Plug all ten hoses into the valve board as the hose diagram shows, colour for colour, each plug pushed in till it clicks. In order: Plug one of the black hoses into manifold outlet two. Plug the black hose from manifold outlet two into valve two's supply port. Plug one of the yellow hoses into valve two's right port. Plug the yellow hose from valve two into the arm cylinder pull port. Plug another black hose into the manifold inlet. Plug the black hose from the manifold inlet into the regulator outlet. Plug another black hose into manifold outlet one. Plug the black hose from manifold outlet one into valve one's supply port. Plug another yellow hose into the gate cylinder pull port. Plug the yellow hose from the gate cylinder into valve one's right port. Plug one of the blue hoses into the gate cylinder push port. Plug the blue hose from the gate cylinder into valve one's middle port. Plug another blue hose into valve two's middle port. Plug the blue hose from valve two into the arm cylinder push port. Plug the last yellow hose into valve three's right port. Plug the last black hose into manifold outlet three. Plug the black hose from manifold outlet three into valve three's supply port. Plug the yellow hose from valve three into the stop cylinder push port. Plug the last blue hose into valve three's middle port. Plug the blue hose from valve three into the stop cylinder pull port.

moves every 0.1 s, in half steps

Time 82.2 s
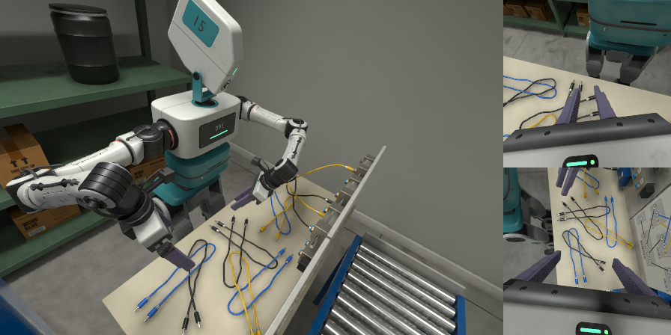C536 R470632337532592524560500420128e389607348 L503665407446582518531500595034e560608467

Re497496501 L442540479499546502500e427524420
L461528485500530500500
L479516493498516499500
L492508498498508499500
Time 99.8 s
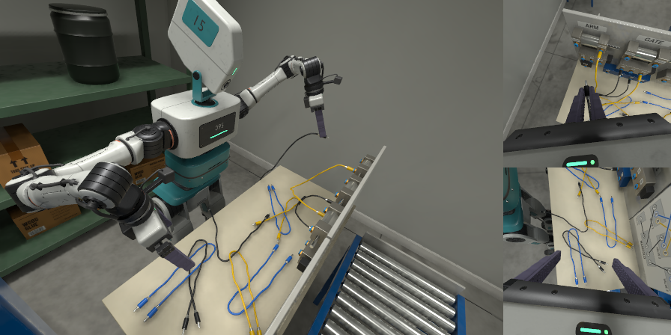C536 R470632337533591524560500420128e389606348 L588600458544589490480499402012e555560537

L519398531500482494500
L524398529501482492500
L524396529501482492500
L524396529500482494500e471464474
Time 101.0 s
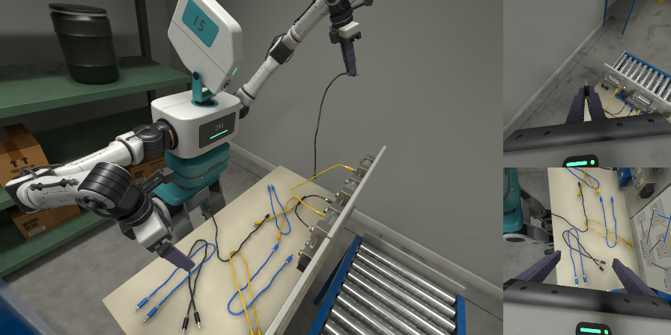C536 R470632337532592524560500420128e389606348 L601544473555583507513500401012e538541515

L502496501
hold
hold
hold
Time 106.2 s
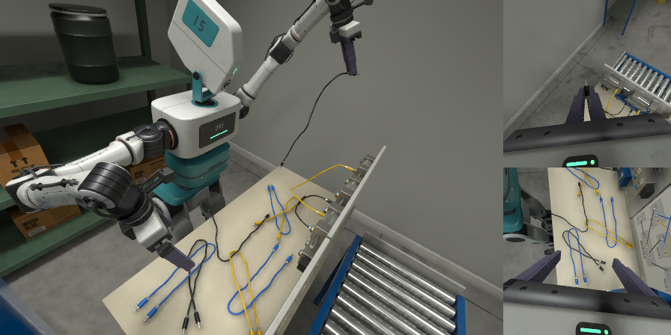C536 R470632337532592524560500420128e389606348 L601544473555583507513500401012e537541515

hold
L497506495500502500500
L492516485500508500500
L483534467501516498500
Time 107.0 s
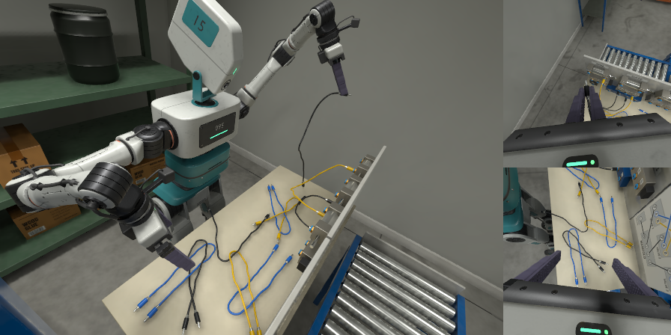C536 R470632337533591524560500420128e389606348 L592561457556582492485501401012e542545524

L462578433499534502500
L473584447497530501500
L483592461499524502500e528530526
L493600477499518502500e528532526
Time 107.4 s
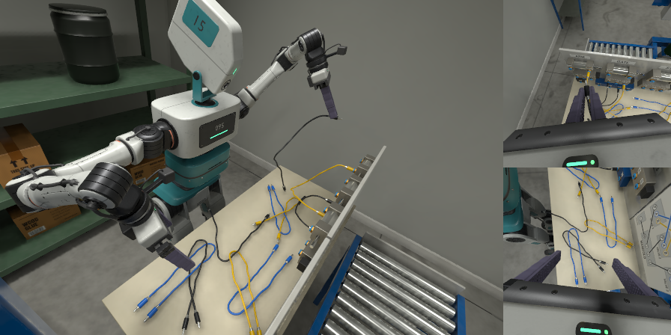C536 R470632337532592524560500420128e389606348 L587581446554582481465501406012e548550529

L498606487499514502500e531536527
L501608490500512500500e529538526
L503608490500512500500e527538519
L503608490499512502500e528540517
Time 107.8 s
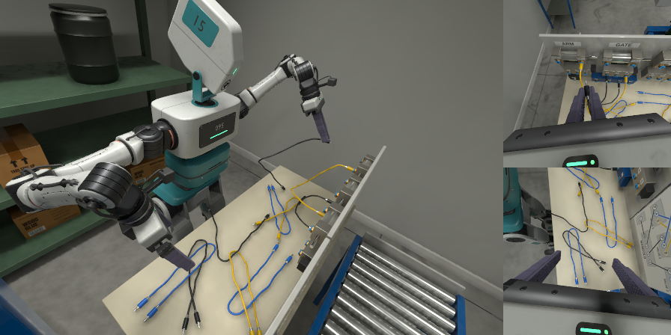C536 R470632337532592524560500420128e389607348 L587605444552582475457500410012e554559534

L501608492499512502500e527538513
L501608492500512500500e527538509
L501606490500512500500e526538504
L501606490500512500500e525538500
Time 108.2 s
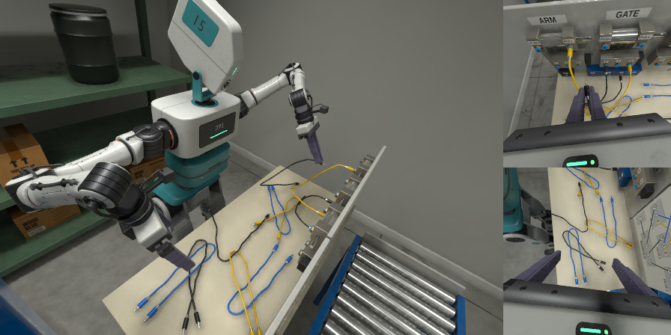C536 R470632337533592524560500420128e389606348 L587629441549582471449500414012e560567536

L501608492500512500500e524538497
L501608492500512500500e525540495
L501606490499512502500
L506606487499512502500e531560489
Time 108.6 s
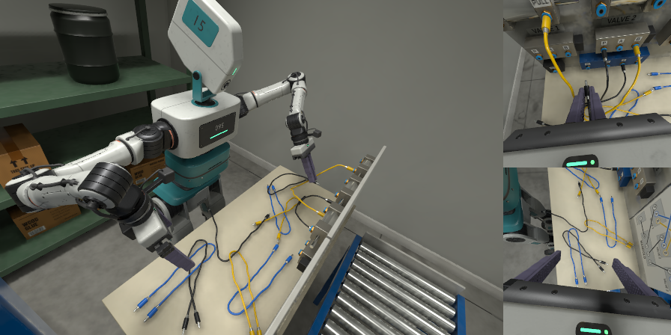C536 R470632337532592524560500420128e389606348 L588653439546583467441500419012e566576534

L513602485500510500500e529560482
L529592476
L543578463501502498500e524546457
L554558456e520544456
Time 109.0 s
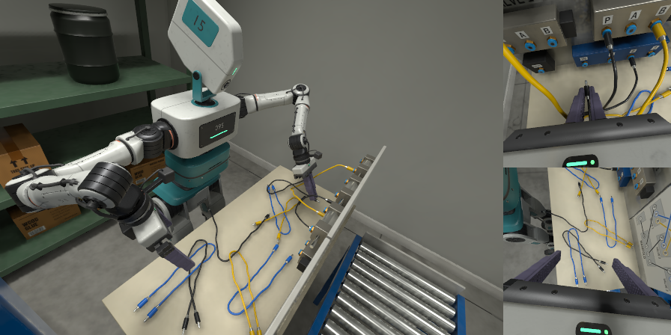C536 R470632337533592524560500420128e389606348 L595672433545583466438501421012e572588527

L556538455498502499500
L542520467
L523508480
L511500491
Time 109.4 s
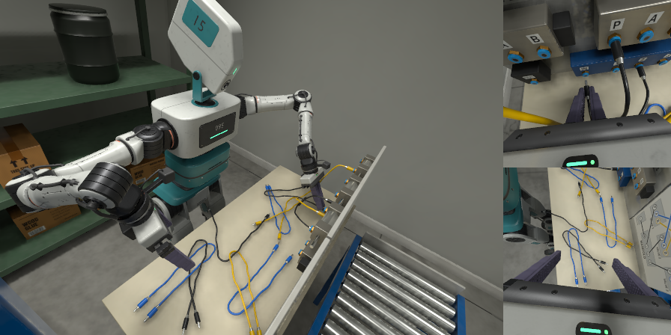C536 R470632337532592524560500420128e389606348 L603677427544582465437500422012e574593521

hold
hold
hold
hold
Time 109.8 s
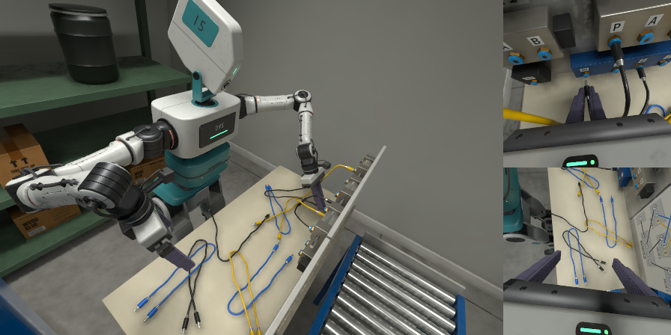C536 R470632337533592524560500420128e389606348 L603677427545582464437500422012e574593520

hold
hold
hold
L506500496
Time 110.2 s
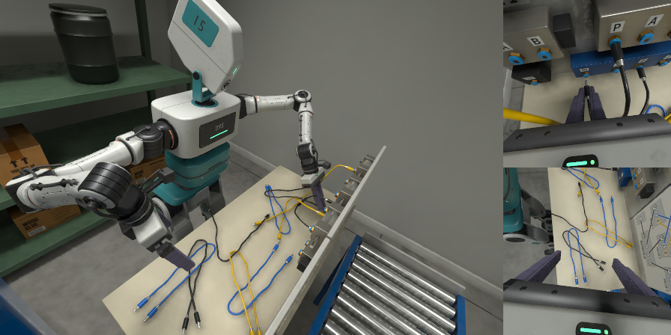C536 R470632337533592524560500420128e389606348 L603677427545582465438500422012e574593520

L511500493
L509500492
L506500494
L508500494
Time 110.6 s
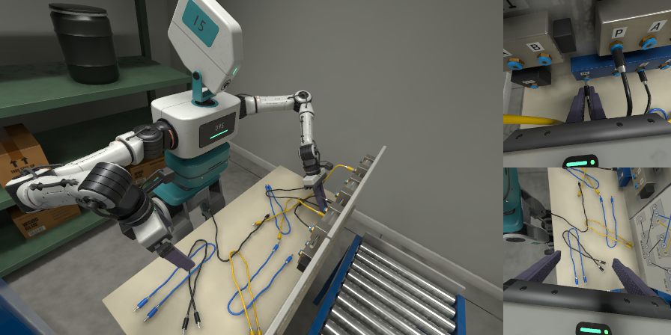C536 R470632337532592524560500420128e389606348 L605677425545582465438500422012e574593519

L511500491
L514500490
L518498489
hold
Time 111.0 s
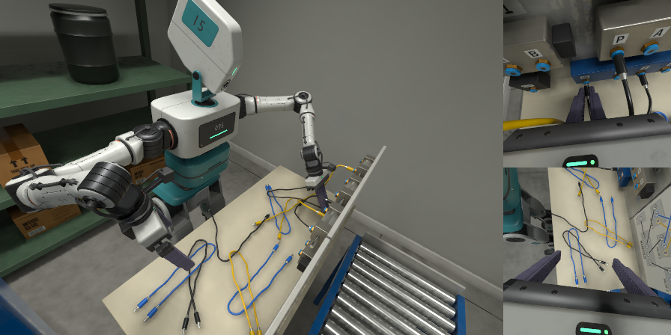C536 R470632337533592524560500420128e389606348 L607677423544583465437500422012e574593517

hold
hold
L516500490
L521500486
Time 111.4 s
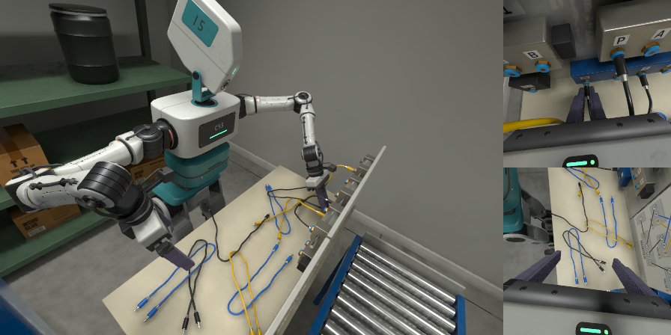C536 R470632337533591524560499420128e389606348 L607677423543583465437500422012e574593517

L524502483496500494500
L527502481492500491500
L527502481493500489500
L529502482494500492500
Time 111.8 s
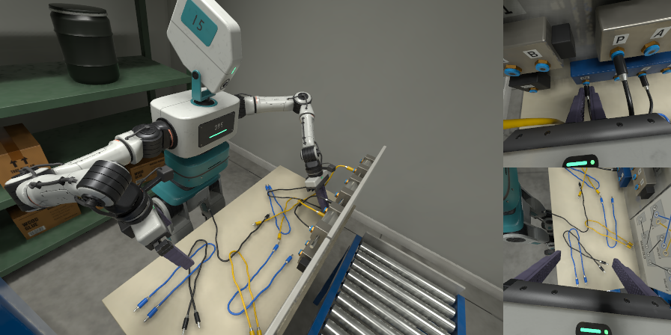C536 R470631337533591524560499420128e389606348 L607677423545582465438500422012e574594516

L529500482500500500500
L528498484506500508500e498488474
L523498486502500501500
L518498489494500492500
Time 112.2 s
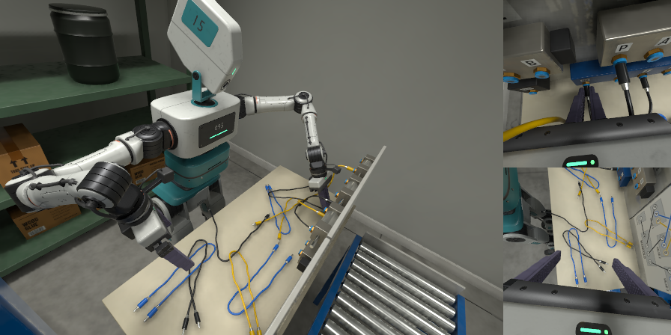C536 R470632337533592524560500420128e389607348 L608677422541585468438501422012e574592513

hold
L513498494496500494500
hold
hold
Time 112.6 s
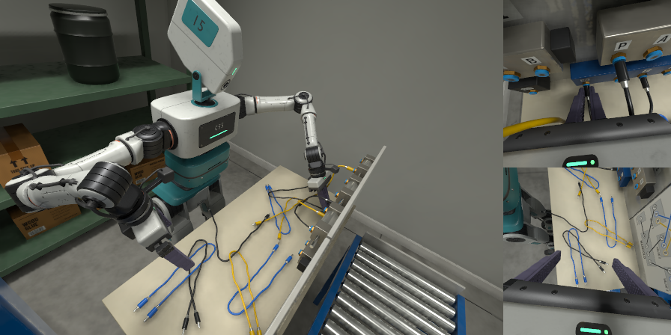C536 R470632337533591524560500420128e389606348 L608677422542584467438501422012e574592514

L507498498
L501498503497500497516
hold
hold
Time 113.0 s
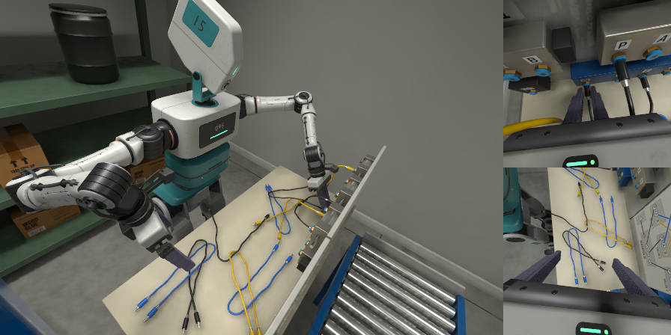C536 R470632337533592524560500420128e389606348 L608677422543584466438500422027e574592515

hold
hold
L497494503
L491480508
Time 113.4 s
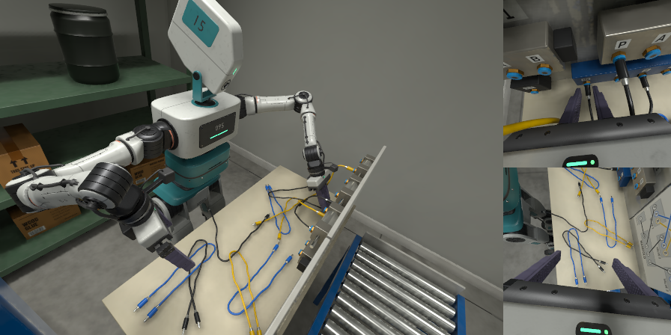C536 R470632337532592524560500420128e389606348 L608676423543583466438500422028e574592516

L478456516
L467434525
L457420535e483458545
L452414539502500501506e480456548
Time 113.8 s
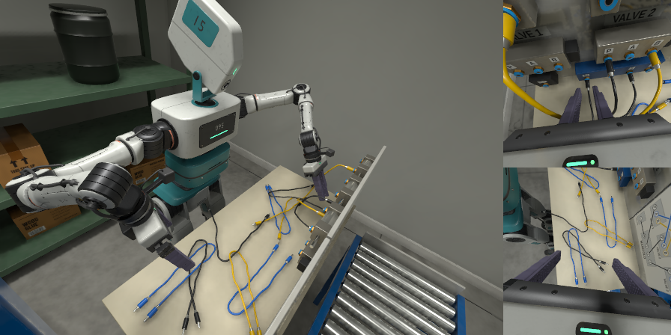C536 R470632337532591524560500420128e389607348 L600660429544583465438500422028e572586524

L449410540e478462548
L452410539e477464547
L456416538501496503500
L463424538501492503500
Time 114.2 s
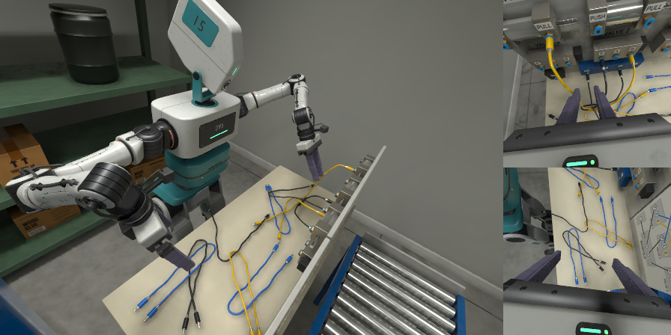C536 R470632337533591524560500420128e389606348 L590641438544583466439500421034e567578534

L479444539502484501500
L494464540502474501500
L504482541501466503500
L510492541501462503500
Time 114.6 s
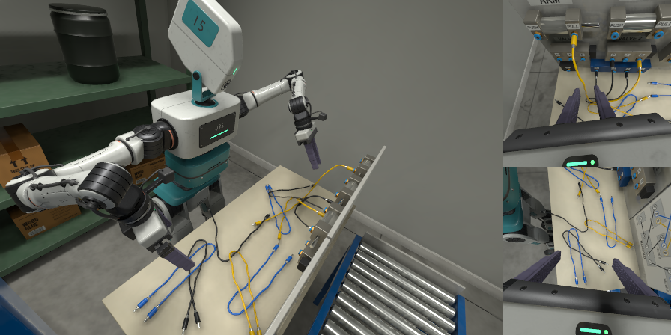C536 R470632337533592524560500420128e389606348 L589634447549584476457500410034e564575537

L512498542503462503500e494482492
L512502542501462503500e494484492
L512508542501462503500e498490493
L512510542501462503500
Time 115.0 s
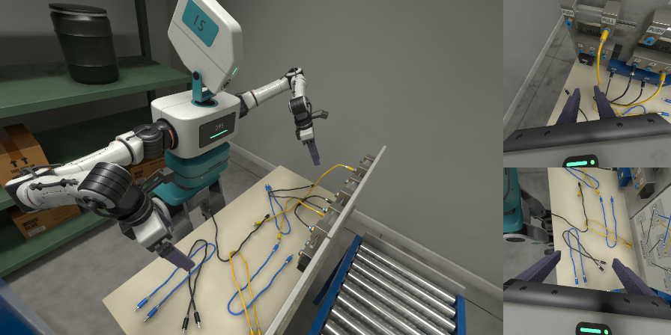C536 R470632337533592524560500420128e389606348 L591635456552585492485500401034e563572536

L512514542501462503500
L509520543501462503500
L510522541501462503500
L512524542499462502500
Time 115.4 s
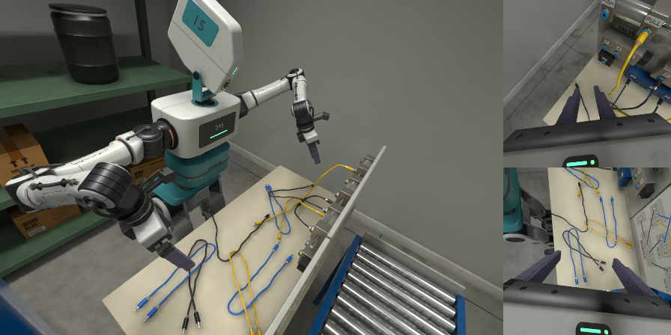C536 R470632337532592524560500420128e389606348 L594639465551586507514500401034e564573535

L512530542499462502500
L512534542499464502500e503506497
L518548537499470502500
L526562531499478502500
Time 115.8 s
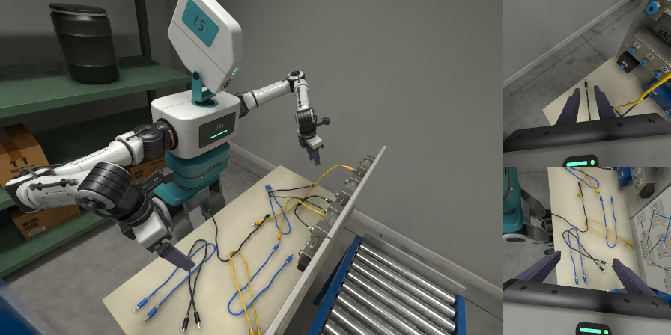C536 R470632337533592524560500420128e389606348 L597648474546587519538500408034e565575535

L538578527
L545586525500496500500e519560512
L544584520e520572515
L539576517
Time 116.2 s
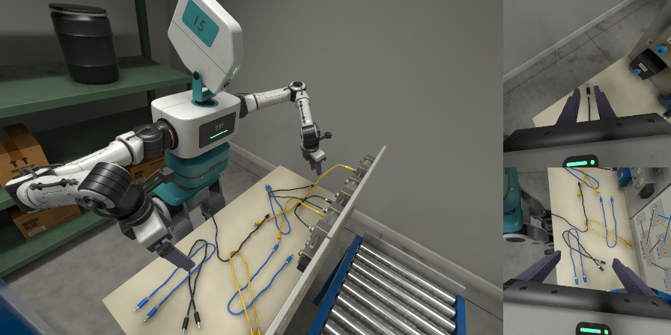C536 R471632337533592524560500420128e389606348 L606667479545587521542500409034e569587537

L527552513
L515528507
L506510502
hold
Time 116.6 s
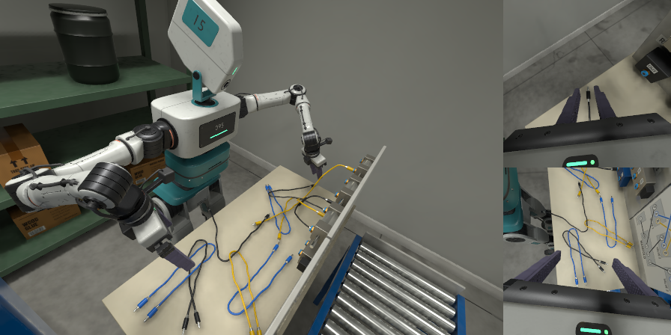C536 R470632337532592524560500420128e389606348 L609672480545587521542500409034e570592538

hold
hold
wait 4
L498510499501502498497
L498526499501506498500
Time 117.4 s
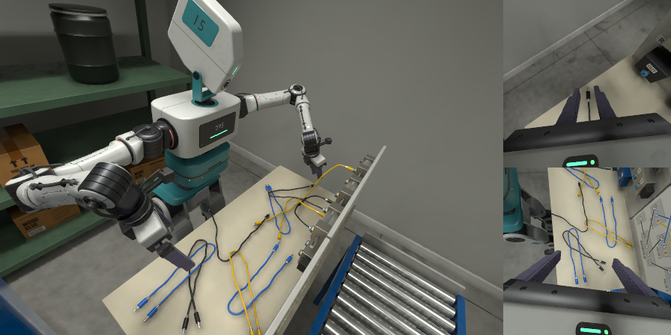C536 R470632337533592524560500420128e389606348 L609673480546586520541500409034e570592538

L497546501503510499500e504532506
L497560501501510498500
L497560501501508498500
L500548500
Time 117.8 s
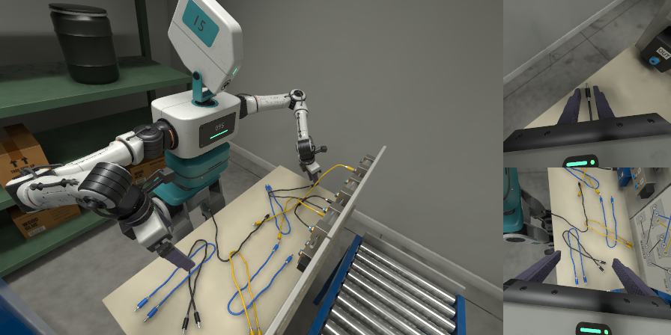C536 R470632337532592524560500420128e389606348 L609685480548586518535501406031e571598537

L500530500
L500518500
hold
hold
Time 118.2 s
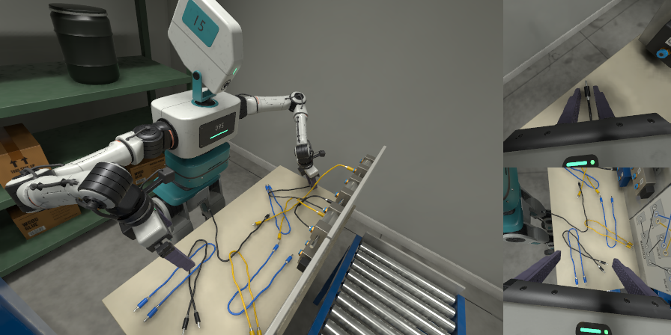C536 R470632337533592524560500420128e389606348 L609690480548586518535501406031e572600536

L500500500500500500469
hold
hold
hold
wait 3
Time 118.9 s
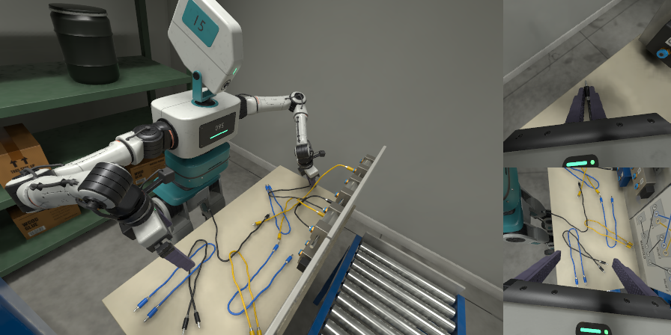C536 R470632337532592524560500420128e389606348 L609690480548586518535501406012e572600536

hold
L498498499
L494490498
L489478496
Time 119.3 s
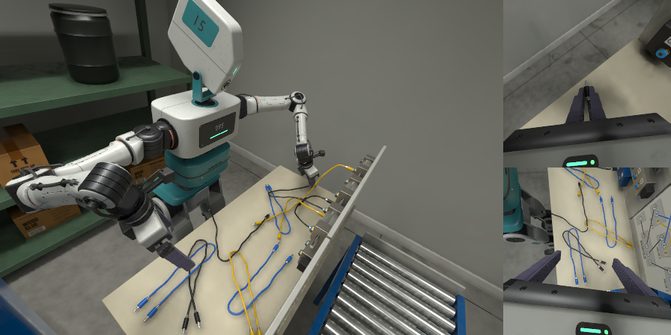C536 R470632337532592524560500420128e389606348 L608689480548586518534500406012e572600536

L477458493
L468444488
L472452489500500500500
L483470495e498484499
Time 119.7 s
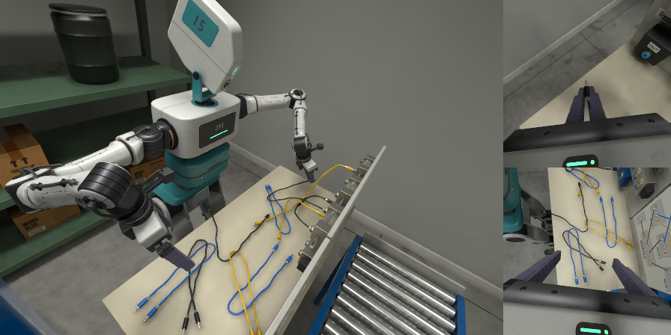C536 R470632337533592524560500420128e389606348 L603679478549586518534500406012e571597537

L494488498e499488497
L498498499
hold
hold
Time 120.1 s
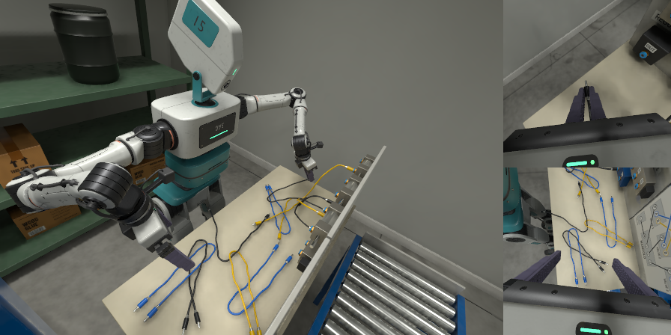C536 R470632337532592524560500420128e389607348 L602677478548586518534500406012e571595537

L500498500
L495490496
L487478494
L474454490
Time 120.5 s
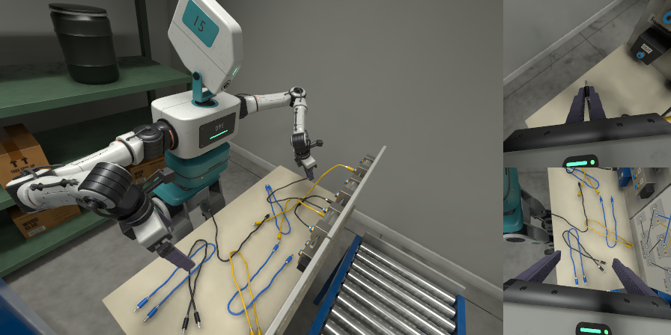C536 R470632337532592524560500420128e389607348 L600674477548586518534500406012e571595537

L460428487
L455410483500500500500e494460494
L457404484500504500500e490454493
L477414486502518501500e487464515
